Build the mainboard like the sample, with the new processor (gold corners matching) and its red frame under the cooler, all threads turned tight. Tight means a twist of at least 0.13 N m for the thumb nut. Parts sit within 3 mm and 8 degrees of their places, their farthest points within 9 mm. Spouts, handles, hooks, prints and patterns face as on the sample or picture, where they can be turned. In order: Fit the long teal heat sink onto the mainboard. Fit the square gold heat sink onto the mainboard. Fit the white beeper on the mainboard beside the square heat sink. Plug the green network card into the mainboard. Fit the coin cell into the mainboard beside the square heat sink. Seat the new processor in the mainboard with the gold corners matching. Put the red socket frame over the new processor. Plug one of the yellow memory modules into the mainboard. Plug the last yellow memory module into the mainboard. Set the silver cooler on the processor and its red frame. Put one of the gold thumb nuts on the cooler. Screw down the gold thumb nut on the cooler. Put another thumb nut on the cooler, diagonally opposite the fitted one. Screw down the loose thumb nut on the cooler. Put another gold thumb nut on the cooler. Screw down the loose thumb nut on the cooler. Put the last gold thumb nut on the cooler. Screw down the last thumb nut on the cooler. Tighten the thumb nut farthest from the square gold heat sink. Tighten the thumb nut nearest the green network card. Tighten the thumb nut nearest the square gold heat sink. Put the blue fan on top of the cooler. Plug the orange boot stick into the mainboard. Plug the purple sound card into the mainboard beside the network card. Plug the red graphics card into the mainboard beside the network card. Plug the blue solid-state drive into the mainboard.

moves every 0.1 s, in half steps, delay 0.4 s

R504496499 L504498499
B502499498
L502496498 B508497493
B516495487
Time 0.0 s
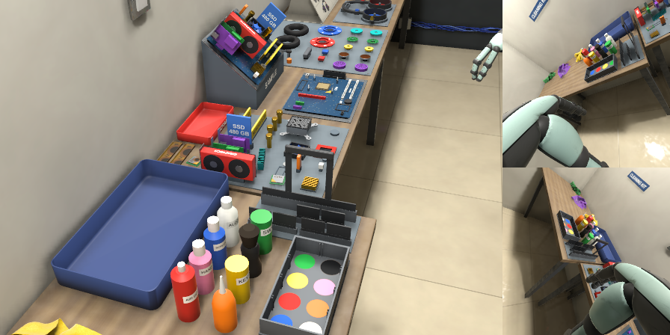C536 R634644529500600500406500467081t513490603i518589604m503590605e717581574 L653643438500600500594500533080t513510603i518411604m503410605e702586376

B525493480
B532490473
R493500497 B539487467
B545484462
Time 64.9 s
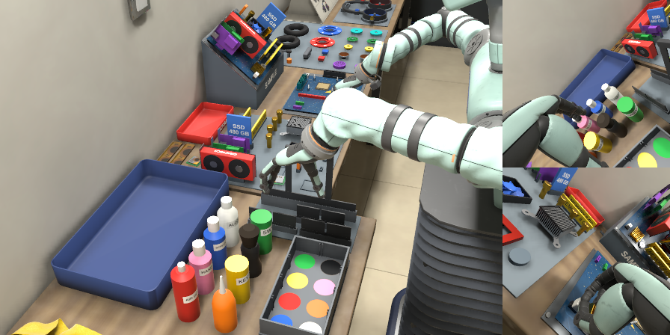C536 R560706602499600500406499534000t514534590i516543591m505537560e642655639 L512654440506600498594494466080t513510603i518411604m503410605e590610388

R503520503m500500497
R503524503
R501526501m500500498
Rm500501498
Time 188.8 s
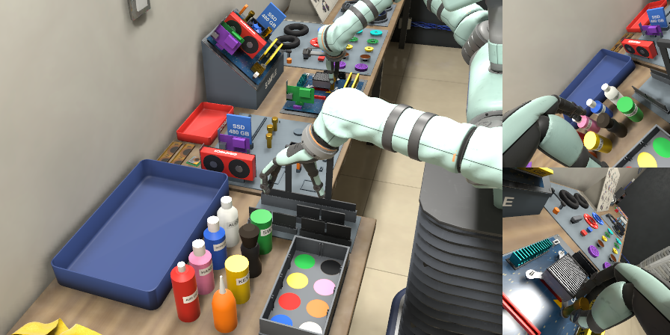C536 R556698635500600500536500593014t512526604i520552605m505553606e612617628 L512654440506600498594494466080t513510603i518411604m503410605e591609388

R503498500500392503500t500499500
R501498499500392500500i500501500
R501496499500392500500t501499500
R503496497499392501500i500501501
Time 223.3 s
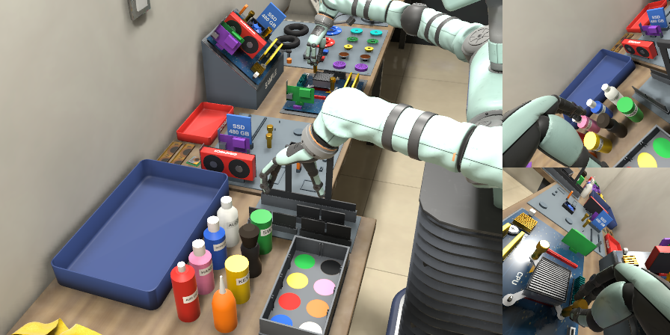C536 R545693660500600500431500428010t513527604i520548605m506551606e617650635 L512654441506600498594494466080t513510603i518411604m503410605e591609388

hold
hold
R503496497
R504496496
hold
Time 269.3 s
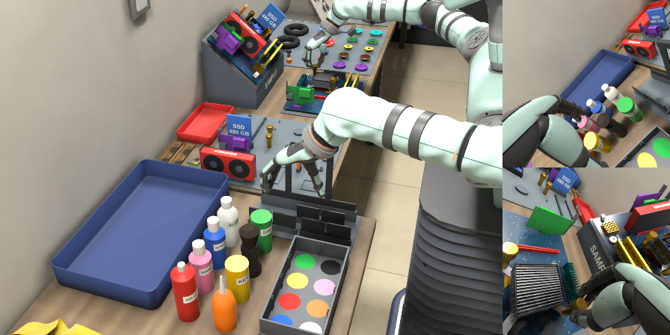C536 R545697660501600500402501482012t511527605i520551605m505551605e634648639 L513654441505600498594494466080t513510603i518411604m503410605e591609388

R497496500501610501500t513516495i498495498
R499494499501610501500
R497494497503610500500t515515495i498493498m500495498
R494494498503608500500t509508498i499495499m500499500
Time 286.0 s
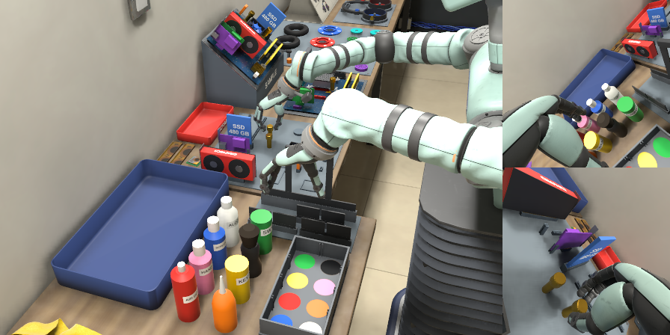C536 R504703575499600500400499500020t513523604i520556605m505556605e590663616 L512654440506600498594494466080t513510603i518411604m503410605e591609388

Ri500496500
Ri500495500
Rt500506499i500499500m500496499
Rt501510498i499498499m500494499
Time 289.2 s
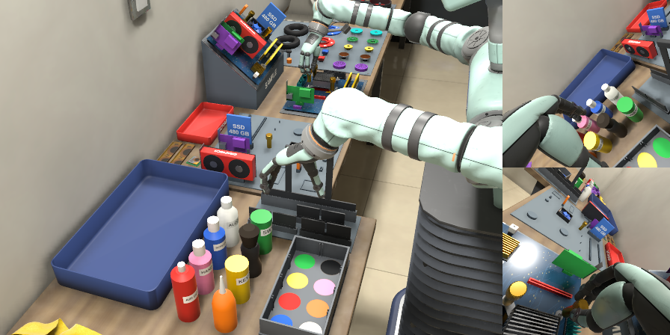C536 R538693642500600499431499428010t513527604i520548605m505551605e620657635 L512654440506600498594494466080t513510603i518411604m503410605e591609388

R503496497
hold
R503496497
hold
R501496499
hold
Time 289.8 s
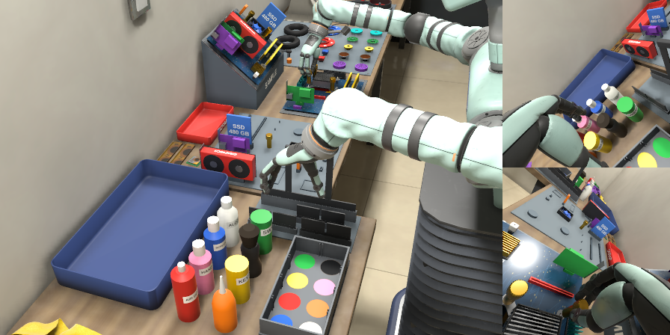C536 R538694641500600499431499428011t513527604i520549605m505551605e620658635 L512654440506600498594494466080t513510603i518411604m503410605e591609388

hold
R501500501
R501502501503500500500
R500502500
R501502499
R501504499
R503504500
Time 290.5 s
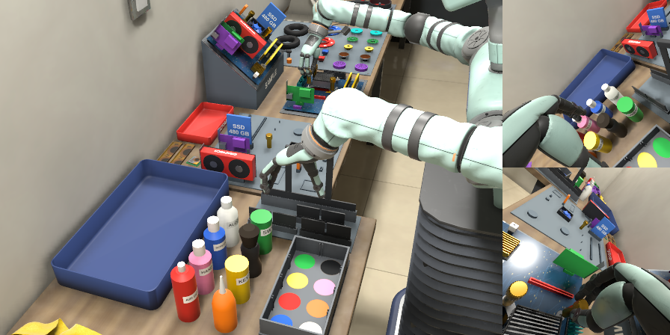C536 R538694641500600499431499428011t513527604i520549605m505551605e620658635 L512654440506600498594494466080t513510603i518411604m503410605e591609388

R503504500
R501504499
hold
Rt498512496
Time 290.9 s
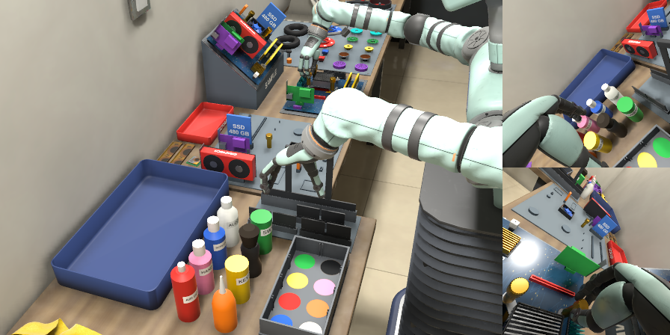C536 R538695641500600500431500428011t513527604i520549605m505551605e620658635 L512654440506600498594494466080t513510603i518411604m503410605e591609388

Rt498511497
hold
R501498499500524500500t499514495i499495498m500492496
R501498499500568500500t499516495i499494498
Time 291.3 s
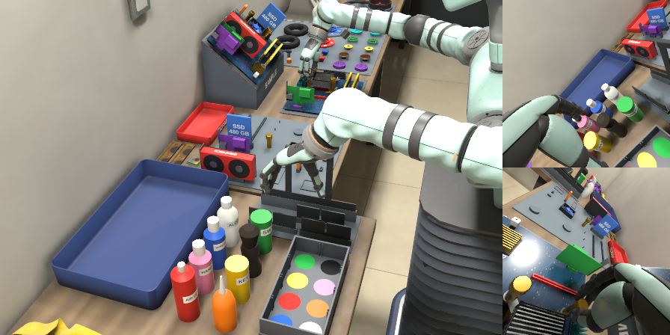C536 R538696641500600500431500428011t513526604i520549605m505550605e620659635 L513654440506600498594494466080t513510603i518411604m503410605e591609388

R500498500500598500500i499495498
R501496501500606500500
R500498500500608503500
R500498500500606503500
R500498500499606501500
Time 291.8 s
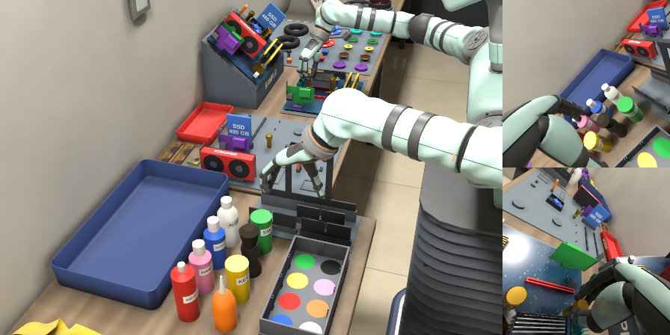C536 R538697641501600501415501447010t513526604i520548605m505550605e626658637 L512654440506600498594494466080t513510603i518411604m503410605e591609388

R499498501500608500500
R500498503500610500500
R501498501501610501500
R501498501501608501500
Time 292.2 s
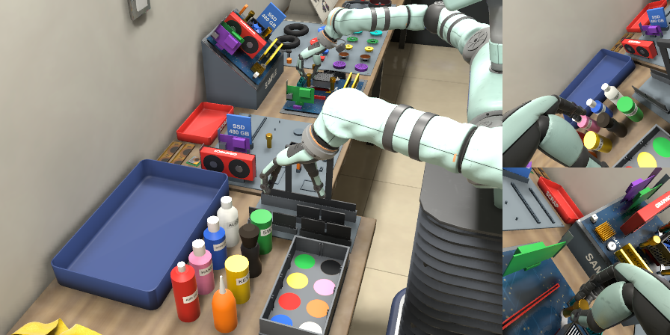C536 R538697641501600500403501524010t511527604i520548605m506551605e634651639 L512654440506600498594494466080t513510603i518411604m503410605e591609388

R503498503500608500500
R503496503501592499500t501508498i500498499m499495498
R501496501501564499500t500501500i500500501m500500501
R503498500500546500500t500499500i500501500m500501500
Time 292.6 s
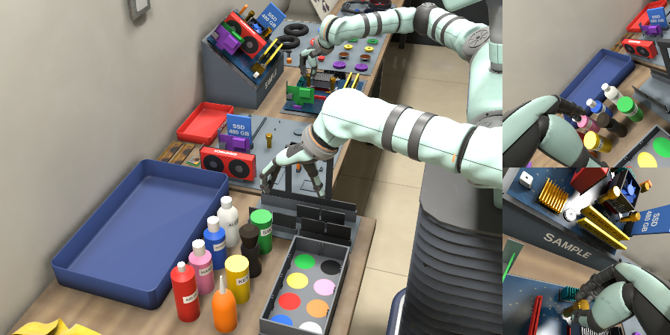C536 R537697641500600500452500588010t511527604i520548605m506551605e623652637 L512654440506600498594494466080t513510603i518411604m503410605e591609388

R504498498500540500500t500499500i500502500m500502500e461474481
R501500496499538499500t500498499i500503499m500502499e457430476
R501498499500526500500t500498500i500503500m500503500e463404473
R503492503500474500500t501496500i500505500m500504500e508438499
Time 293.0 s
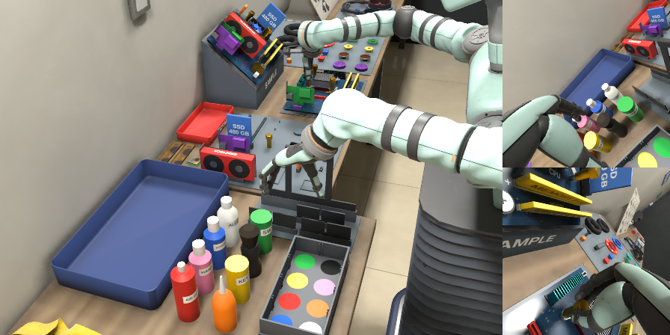C536 R537696642500600500516500599012t511526605i520548605m505552605e608651631 L512655440506600498594494466080t513510603i518411604m503410605e591609388

R506492502500420500500i500505500e559490533
R506496500500396500500t502498500m500501500e579510543
R504496501500392500500
R503498500500392500500i500501501
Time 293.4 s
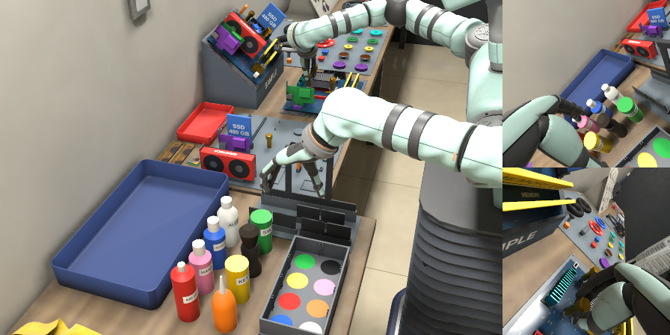C536 R537697642500600500541500591017t511524604i520552605m505555605e601637626 L512654441506600498594494466080t513510603i518411604m503410605e591609388

R501498499499390501500
R504498498499390501500
R504496498499392501500
R506496500500396500500
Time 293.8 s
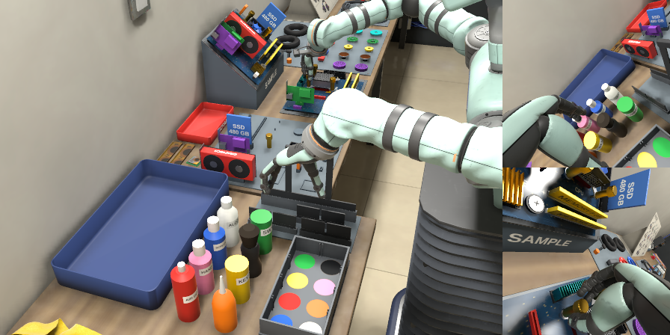C536 R537696642501600500473500596023t512521604i520557605m505557605e616636634 L513654440506600498594494466080t513510603i518411604m503410605e591609388

R504498501500400500500t500502500i500496500m500497500
R503498503499402501500t500505500i500494500m500495500
R503496503499400501500i500493500m500495500
R501496501499396501500t500504500i500493500m500494500e450540493
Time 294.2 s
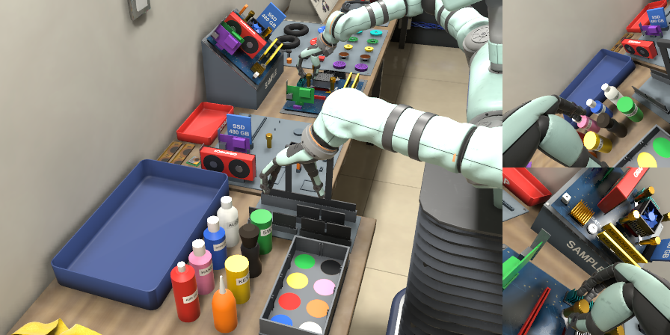C536 R538696641501600500411501546023t513521604i520557606m506557605e631636638 L512654440506600498594494466080t513510603i518411604m503410605e591609388

R501496499499398501500t500504500i500493500m500494500
R503496497499464501500t500501500i499497499m500499499
R503498497500550500500t500508498i499495498m500498498
R504498498501594499500t501515495i498494497m499496497
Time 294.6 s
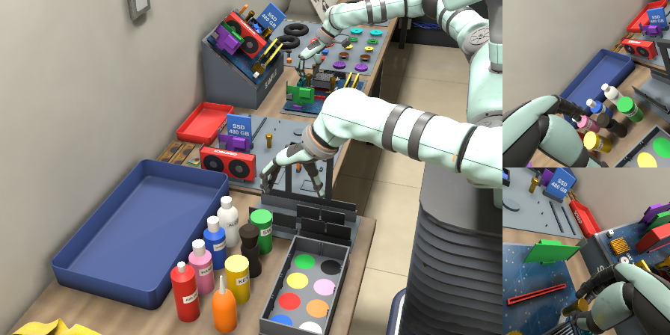C536 R538696641501600501404501473015t513525604i520552606m506553606e631641638 L512654440506600498594494466080t513510603i518411604m503410605e591609388

R503496500501604501500t502517494i498492497m499493497
R501496499500602503500
R500496497500598503500t503515495i498490497m500491497
R499496499500600500500
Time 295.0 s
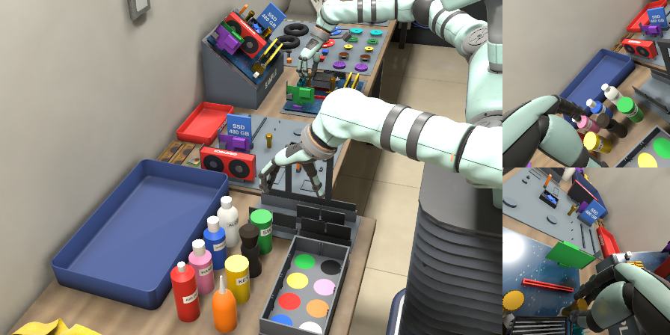C536 R538696641501600500413501452013t513525605i520549606m506551605e627643638 L512655441506600498594494466080t513510603i518411604m503410605e591609388

R499496499501606501500e457490491
R500496500501608501500
R500496500501608501500
R500496500503608500500
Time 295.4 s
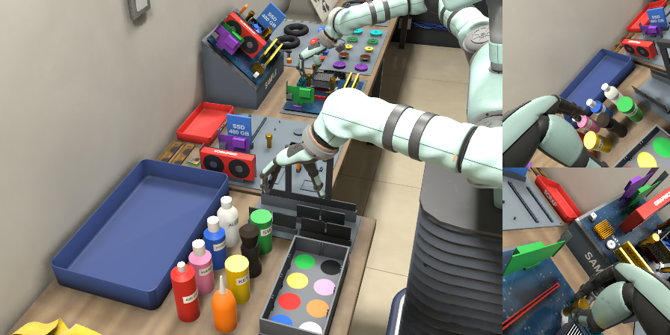C536 R538697641501600500403501525010t512528604i520549606m505551605e632636638 L512654440506600498594494466080t513510603i518411604m503410605e591609388

R500496500501608499500
R501496501501608499500t501509497i499496498m500496498
R501496501501608499500t500501500i500501500m500501500
R501496499501558499500t500499500
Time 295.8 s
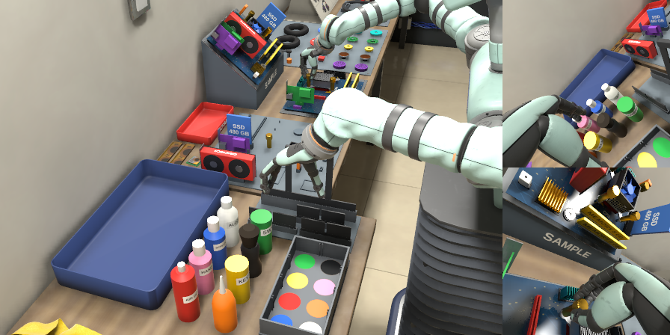C536 R538696642500600499451501587010t512527604i521548606m505551605e621635636 L512654440506600498594494466080t513510603i518411604m503410605e591609388

R501496499501472499500t501499500i500502500m500502500
R503498500500414500500t501498500i500502500m500502500e560504535
R504496498499394501500t501498500i500503500m500502500
R503496497500392500500t500495500i500508500m500504500
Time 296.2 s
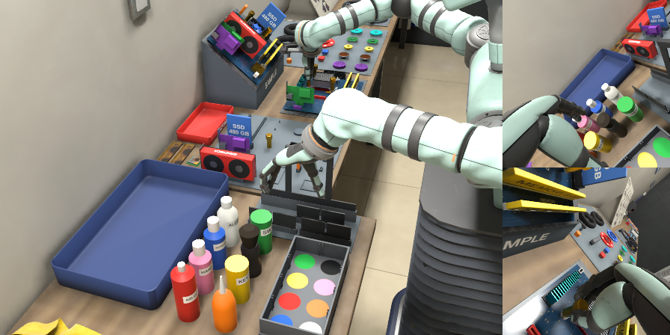C536 R537697642500600499531501595012t511526604i521548606m505551605e603635628 L512654440506600498594494466080t513510603i518411604m503410605e591609388

R503496497500392500500t500497500
R503498497499392501500t500499500i499505500
R504498498499390501500
R504498498497392500500
